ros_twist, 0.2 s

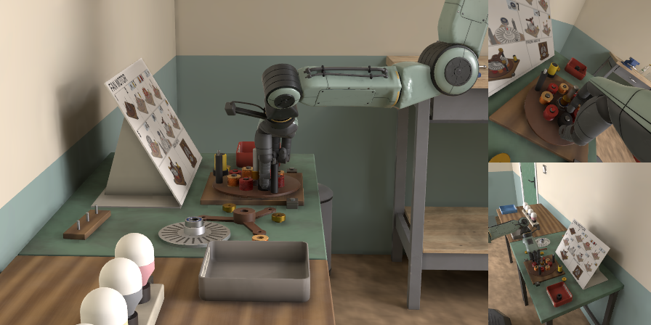R 547 -40 50, 8 -7 -99, -4 -100 7, 19, tips 19 30 149, 20 83 150, 8 52 89, -13 49 79. Base. Camera 529 1663 511, 4 -97 -25, -100 -4 -1

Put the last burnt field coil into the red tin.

twist: {linear: {x: 0.000, y: 0.000, z: -0.021}, angular: {x: 0.00, y: 0.00, z: 0.00}}
gripper: {position: 0.019}
thumb: {thumb_x: 0.000, thumb_y: 0.000, thumb_z: 0.000}
index: {index_x: 0.000, index_y: 0.000, index_z: 0.000}
middle: {middle_x: 0.000, middle_y: 0.000, middle_z: 0.000}
ring: {ring_x: 0.000, ring_y: 0.000, ring_z: 0.000}
cmd_vel: {linear: {x: 0.000, y: 0.000}, angular: {z: 0.00}}
